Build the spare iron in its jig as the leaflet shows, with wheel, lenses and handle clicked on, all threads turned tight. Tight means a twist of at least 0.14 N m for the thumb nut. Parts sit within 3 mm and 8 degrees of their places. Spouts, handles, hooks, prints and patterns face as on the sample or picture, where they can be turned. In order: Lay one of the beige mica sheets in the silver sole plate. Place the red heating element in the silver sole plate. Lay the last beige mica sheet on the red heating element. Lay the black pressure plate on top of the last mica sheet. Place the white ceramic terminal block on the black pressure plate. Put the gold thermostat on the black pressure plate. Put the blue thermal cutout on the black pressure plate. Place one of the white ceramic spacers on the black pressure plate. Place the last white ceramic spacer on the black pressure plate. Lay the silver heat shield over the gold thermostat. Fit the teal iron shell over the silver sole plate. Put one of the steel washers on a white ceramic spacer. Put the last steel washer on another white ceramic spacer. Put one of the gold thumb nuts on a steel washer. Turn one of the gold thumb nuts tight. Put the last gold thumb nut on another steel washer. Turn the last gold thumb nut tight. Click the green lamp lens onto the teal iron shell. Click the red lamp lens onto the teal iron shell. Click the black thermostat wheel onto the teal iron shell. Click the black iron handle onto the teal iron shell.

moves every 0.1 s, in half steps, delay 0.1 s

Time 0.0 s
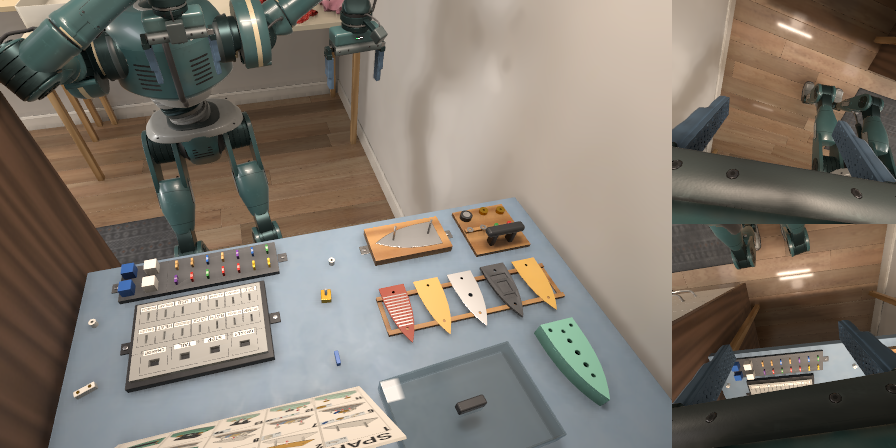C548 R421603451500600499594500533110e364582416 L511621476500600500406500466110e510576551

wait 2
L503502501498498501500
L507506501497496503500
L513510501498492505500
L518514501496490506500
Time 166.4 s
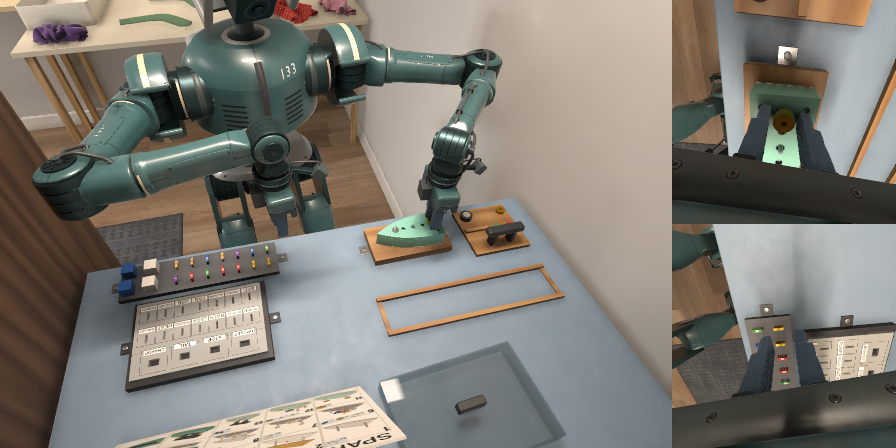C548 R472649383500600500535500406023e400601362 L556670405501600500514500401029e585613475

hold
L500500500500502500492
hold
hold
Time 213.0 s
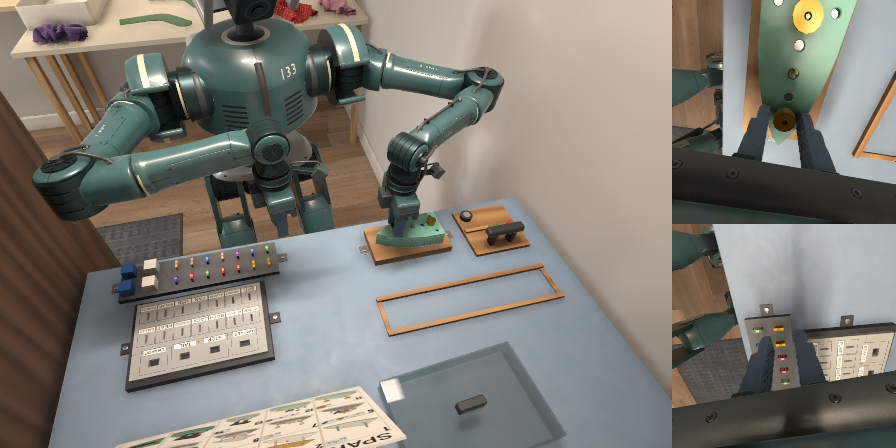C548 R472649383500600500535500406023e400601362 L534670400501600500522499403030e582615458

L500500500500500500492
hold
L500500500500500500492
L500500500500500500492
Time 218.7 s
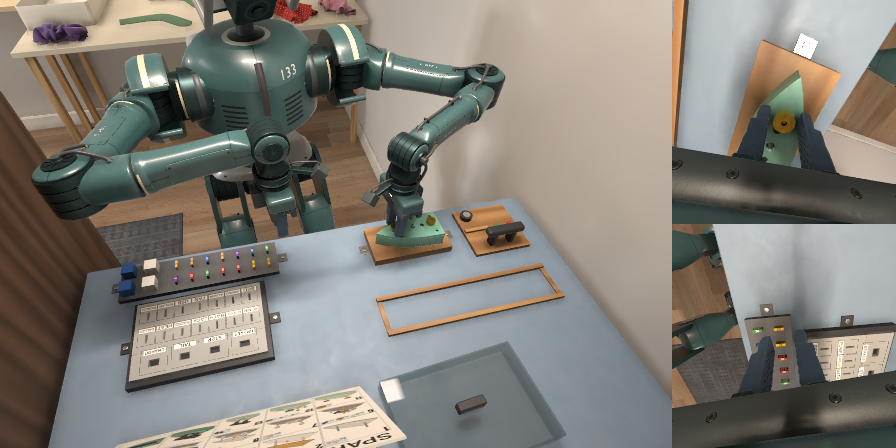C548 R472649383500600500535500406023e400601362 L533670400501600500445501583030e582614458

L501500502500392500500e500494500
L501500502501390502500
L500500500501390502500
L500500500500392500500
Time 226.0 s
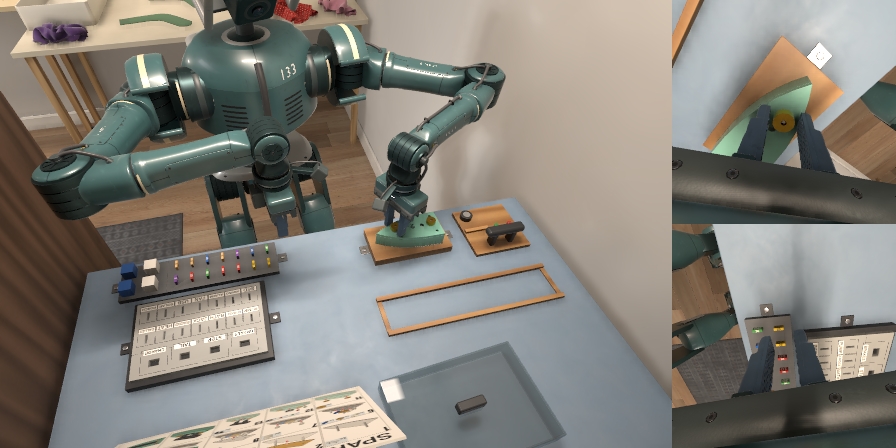C548 R472649383499600500535500406023e400600362 L534670400501600500416501554030e582613458

L500500500500390500500
L500500500500390500500e499498498
L500500500501392502500
L500500500501392502500
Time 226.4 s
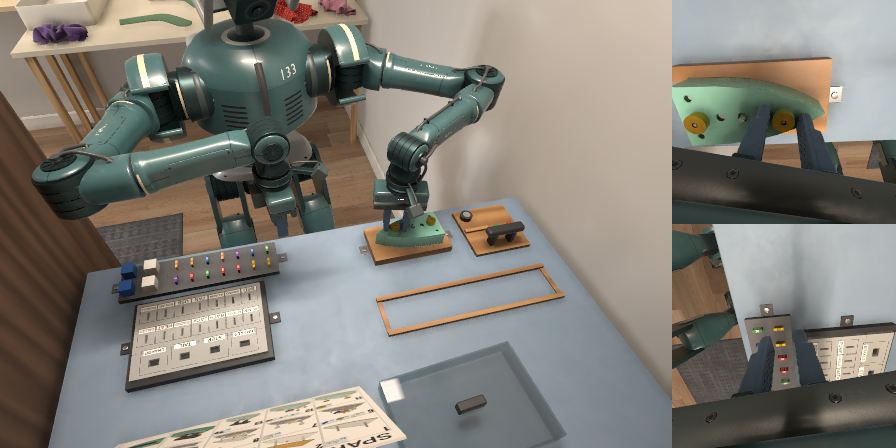C548 R472649383500600500535500406023e400601362 L534670400501600500401501484030e582614458

L501500502500390500500
L500500500500390500500e500498500
L500500500500390500500
L500500500500392500500
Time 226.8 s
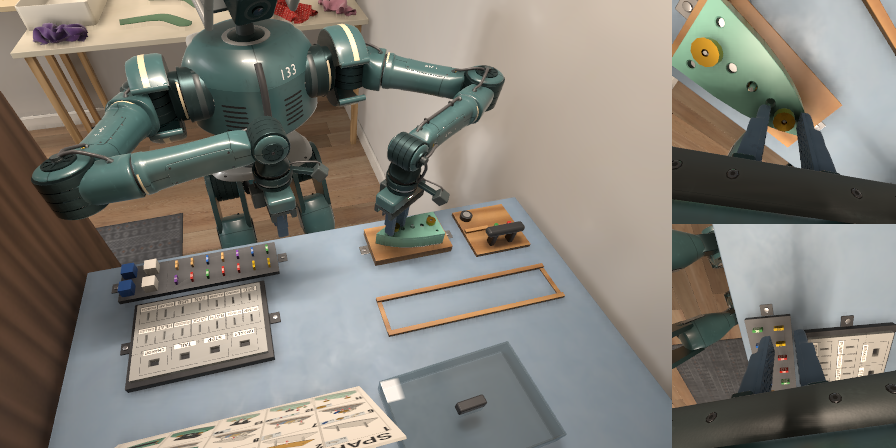C548 R472649383500600500535500406023e400601362 L534670400500600500446500416030e582614458

L500500500500392500500
L500500500500398500500
L500500500500436500500e499494498
hold
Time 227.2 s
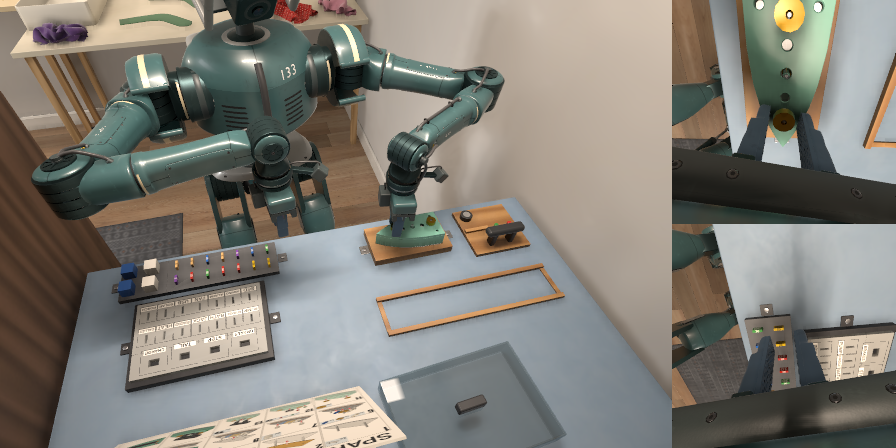C548 R472649383500600500535500406023e400600362 L534670400501600500519500402030e582614458

hold
L500500500501500502492
hold
L500500500500500500492
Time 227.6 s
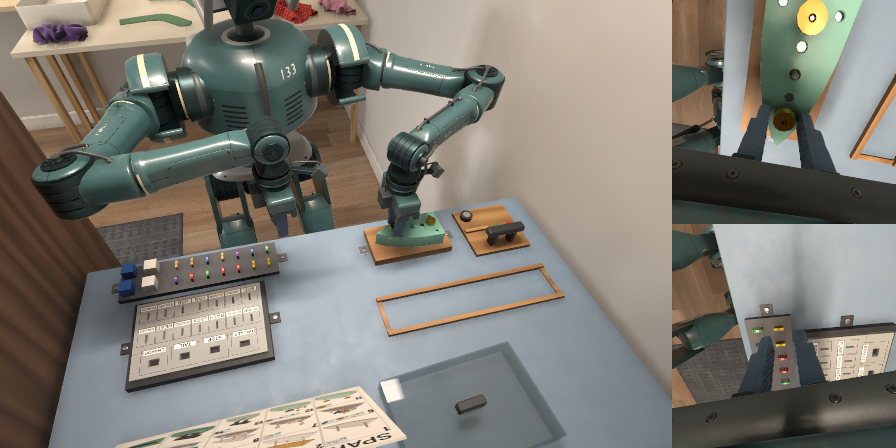C548 R472649383500600500535500406023e400600362 L534670400500600500523500403022e582614458

L500500500499500498492
hold
L500500500500500500492
L500500500500508500500
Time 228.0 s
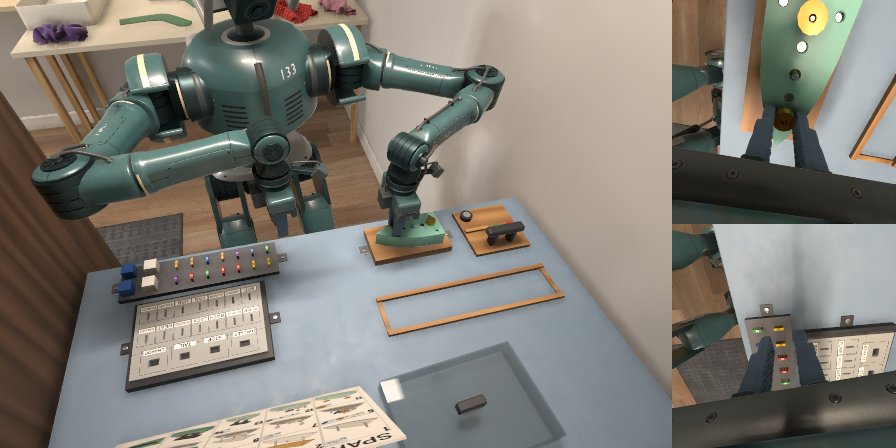C548 R472649383500600500535500406023e400601362 L534670400501600500523500403020e582614458

L500500500500548500500
L500500500500588500500
L500500500500604500500
L500500500500608500500
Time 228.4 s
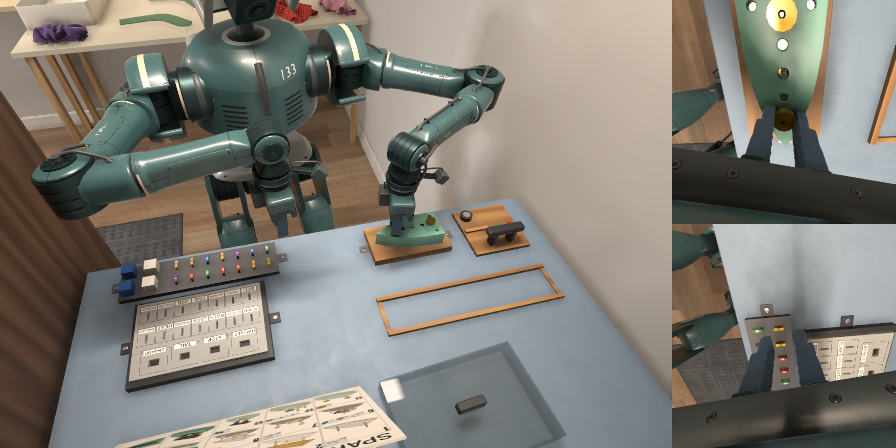C548 R472649383500600500535500406023e400601362 L534670400501600500468500405020e582614458

L500500500500610500500e499492498
L500500500500610500500
L500500500500610500500
L500500500500608500500
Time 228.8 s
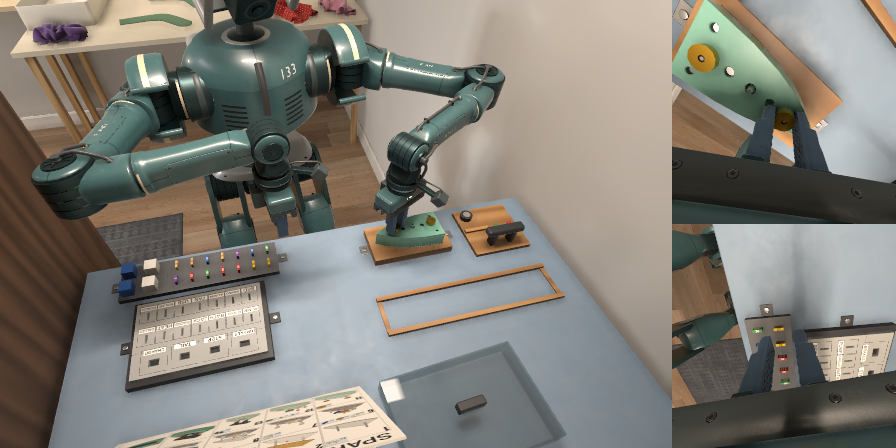C548 R472649383500600500535500406023e400600362 L534670400501600500408501460020e582614458

L500500500500608500500
L500500500500610500500e499494498
L500500500500610500500
L500500500500608500500
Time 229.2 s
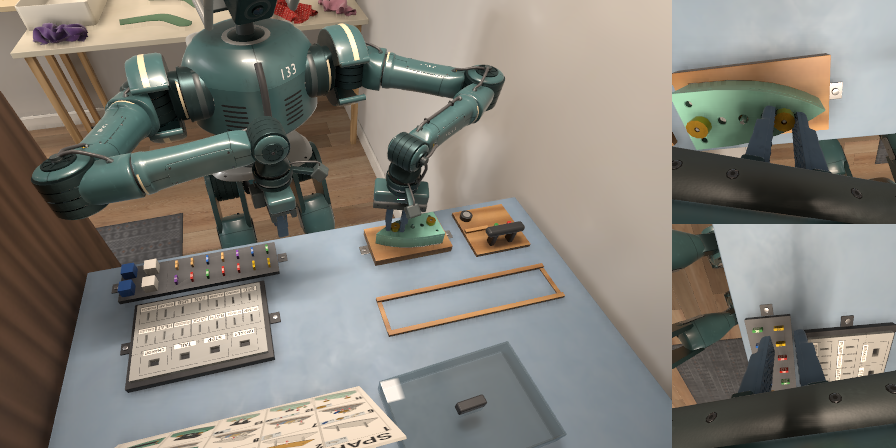C548 R472649383500600500535500406023e400601362 L534670400501600500409501541020e582613458

L500500500500608500500
L500500500500610500500e499496498
L500500500500610500500
L500500500500608500500
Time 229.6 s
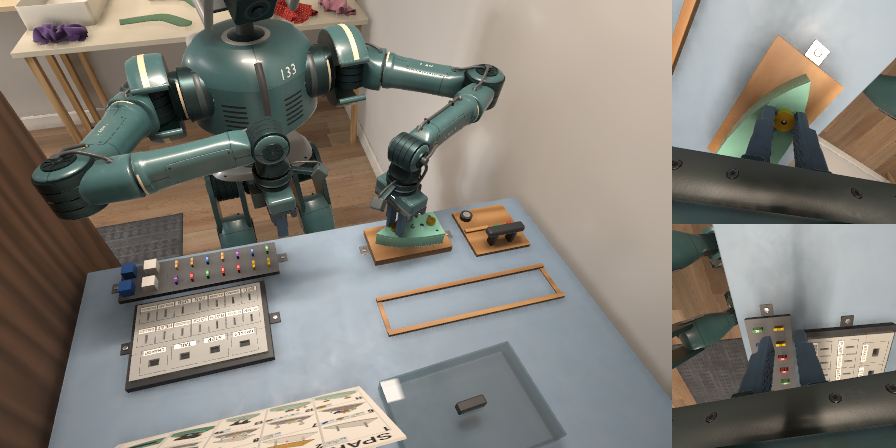C548 R472649383500600500535500406023e400601362 L534670400501600500470500595020e582613458

L500500500500608500500
L500500500500610500500e499496498
L500500500498610501500
L498500501498610501500
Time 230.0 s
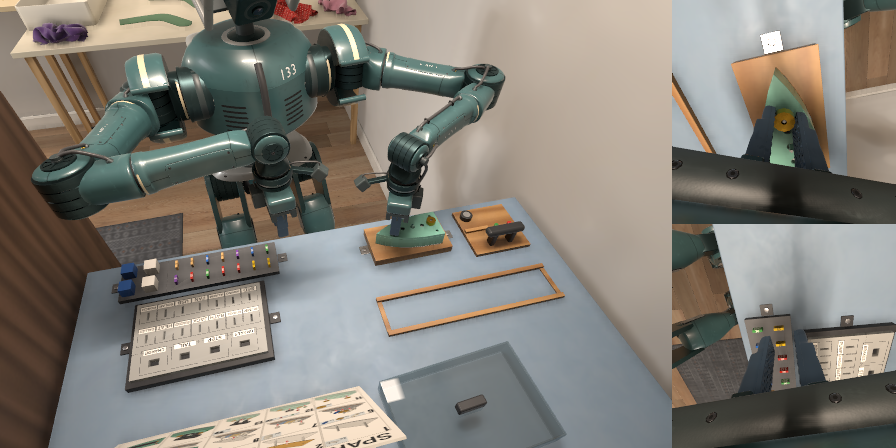C548 R472649383500600500535500406023e400600362 L534670400501600500550500587020e582613458

L498500501500610500500e499498498
L500500500500608500500
L500500500500608500500
L500500500500610500500e499496498
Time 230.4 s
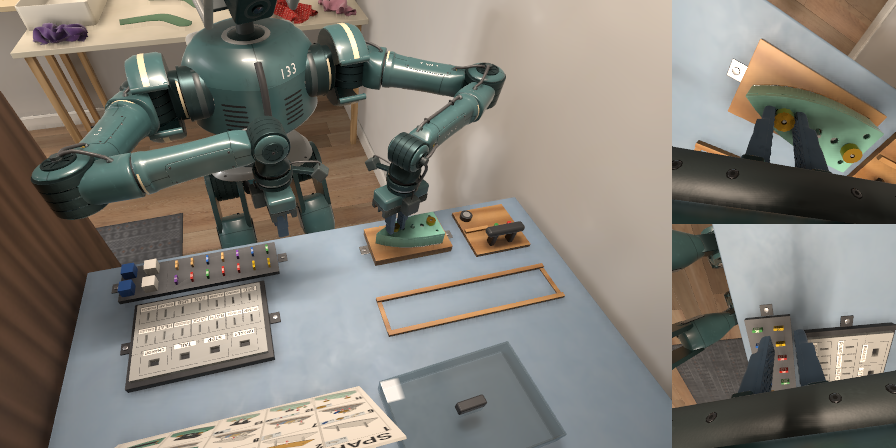C548 R472649383500600500535500406023e400600362 L534670400501600500595499531020e582613458

L500500500500610500500
L500500500498602501500
L500500500498562501500
L500500500500522500500
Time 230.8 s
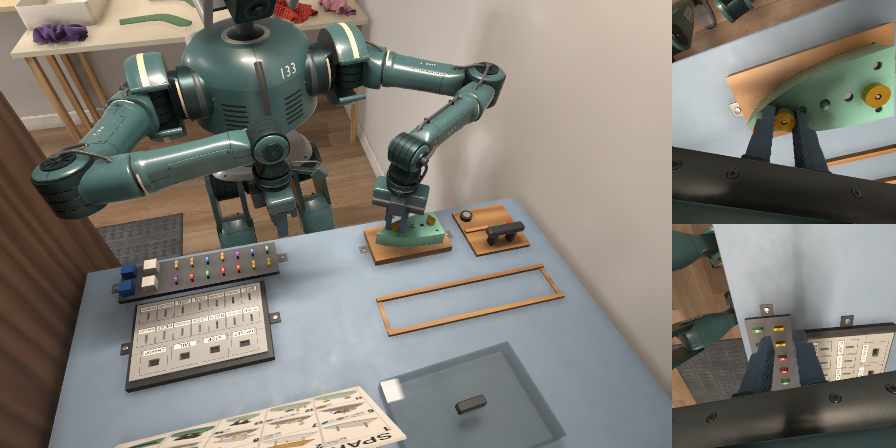C548 R472649383500600500535500406023e400600362 L534670400500600500589500455020e582613458

hold
hold
L500500500500498500510
L500500500500498500509
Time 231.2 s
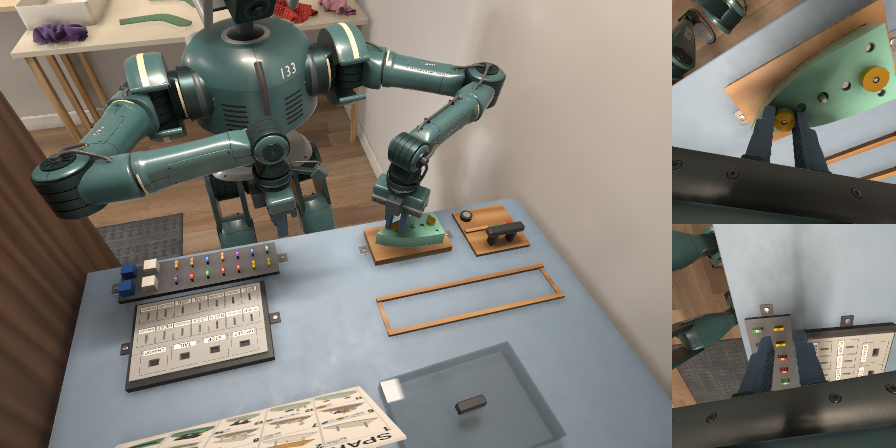C548 R472649383500600500535500406023e400600362 L534670400500600500588500453023e582613458

hold
hold
L500500500500492500500
L500500500500454500500
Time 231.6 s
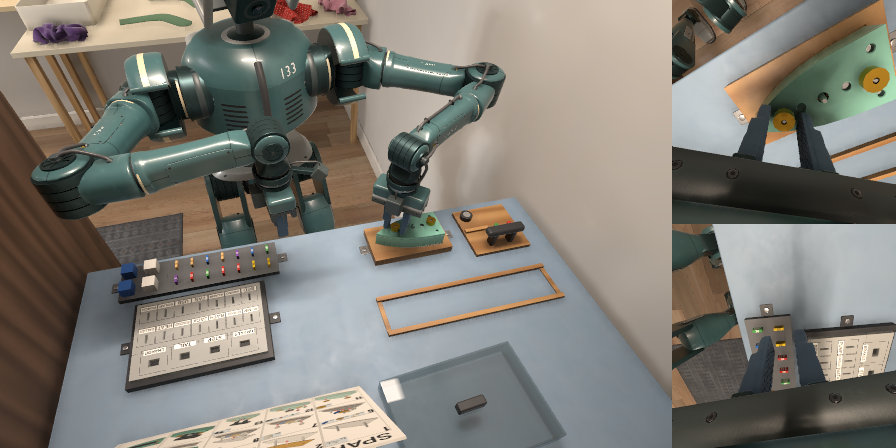C548 R472649383500600500535500406023e400600362 L534670400500600500589500454029e582613458

L500500500500414500500e499496498
L500500500500396500500
L500498500500392500500
L500498500500390500500
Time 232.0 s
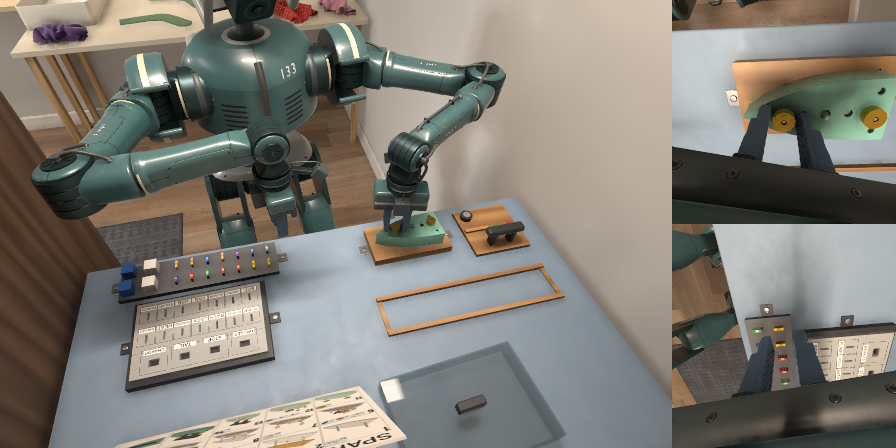C548 R472649383500600500535500406023e400600362 L534670400500600500599500516029e582613458

L500500500500390500500e499500498
L500502500500390500500
L500500500501390502500
L500500500501392502500e500500500
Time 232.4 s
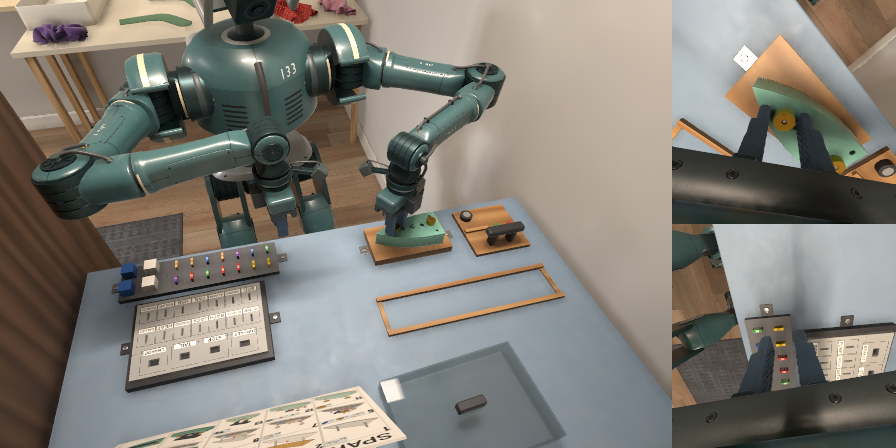C548 R472649383500600500535500406023e400600362 L534670400500600500544500590029e582613458

L500500500500392500500
L500500500500390500500
L500500500500390500500e499500498
L500500500500392500500
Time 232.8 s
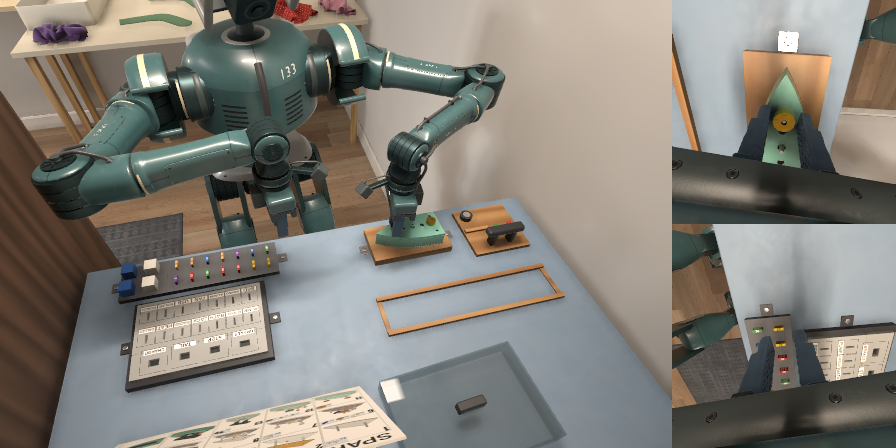C548 R472649383500600500535500406023e400600362 L534670400501600500463501593029e582613458

L500500500501392502500
L500500500501390502500e500500500
L500500500500390500500
L500500500500392500500
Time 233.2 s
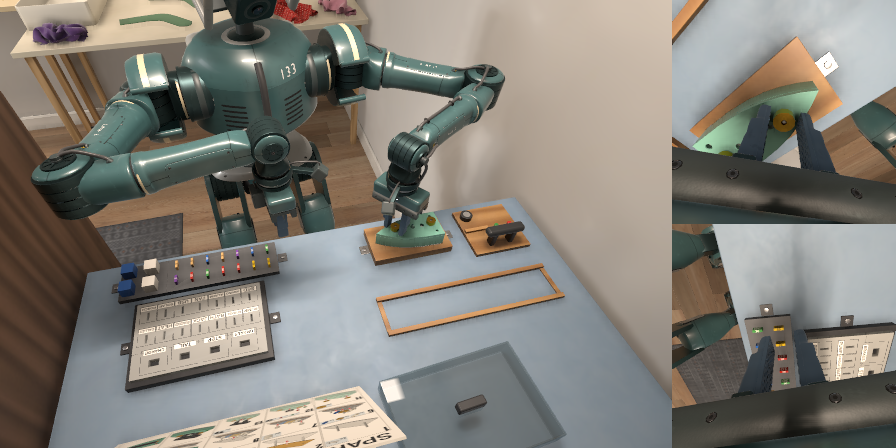C548 R472649383500600500535500406023e400600362 L534670400501600500406501535029e582614458

L500500500501392502500
L500500500501390502500e500498500
L500500500500390500500
L500500500500392500500
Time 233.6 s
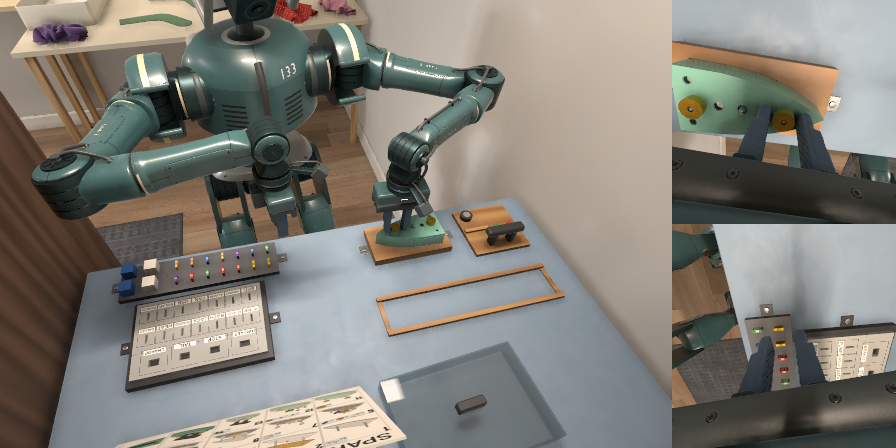C548 R472649383499600500535500406023e400600362 L534670400501600500411500454029e582614458

L500500500501392502500
L500500500501390502500e500498500
L500500500500390500500
L500500500500392500500
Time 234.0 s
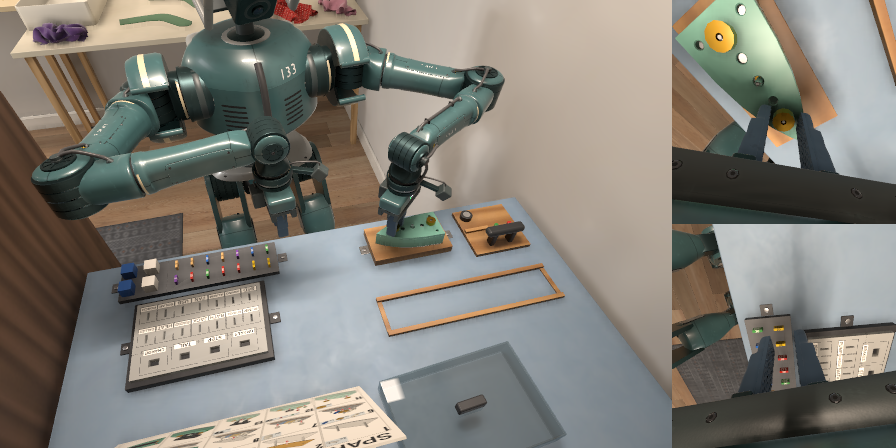C548 R472649383499600500535500406023e400601362 L534670400500600500474500403029e582614458

L500500500500400500500
L500500500500436500500
hold
hold
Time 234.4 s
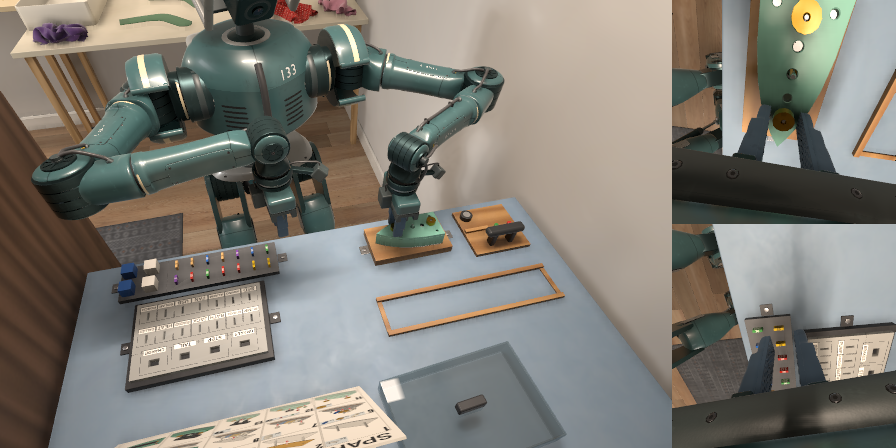C548 R472649383500600500535500406023e400601362 L534670400501600500522500403029e582615458

L500500500500500500492
hold
L500500500500500500492
L500500500
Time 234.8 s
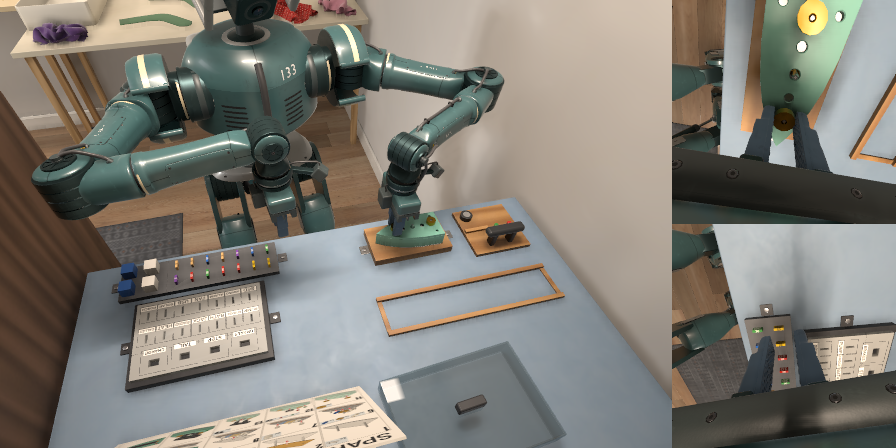C548 R472649383500600500535500406023e400601362 L534670400501600500523500403021e582615458

L500500500500508500492
L500500500500546500500e499492498
L500500500500588500492
L500500500500606500500
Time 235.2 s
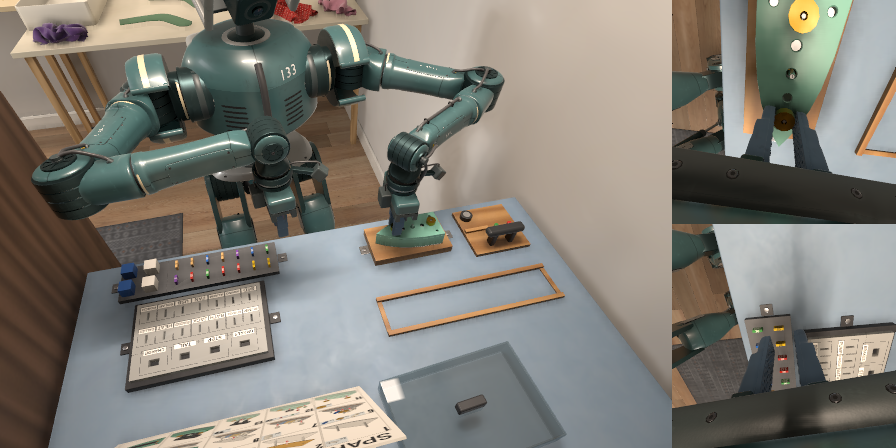C548 R472649383500600500535500406023e400600362 L534670400500600500498500400020e582614458

L500500500500608500500
L500500500500608500500e499496498
L500500500500610500500
L500500500500610500500
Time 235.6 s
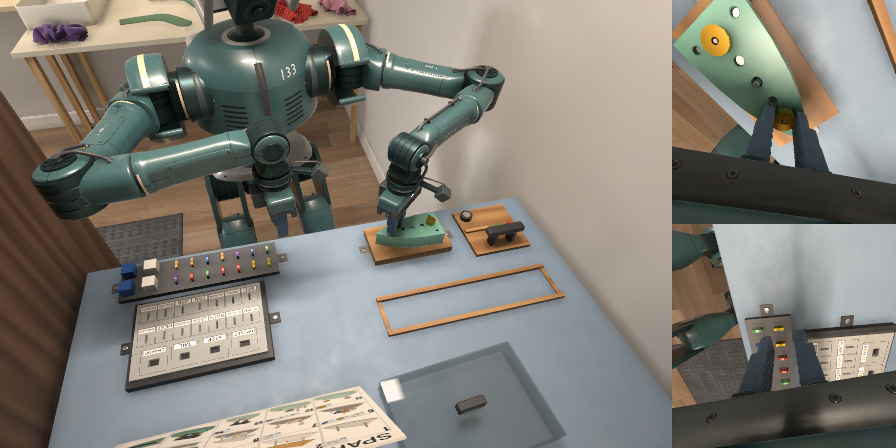C548 R472649383500600500535500406023e400601362 L534670400500600500425500434020e582614458

L500500500500610500500
L500500500499610498500e499496498
L500500500499608498500
L500500500500608500500
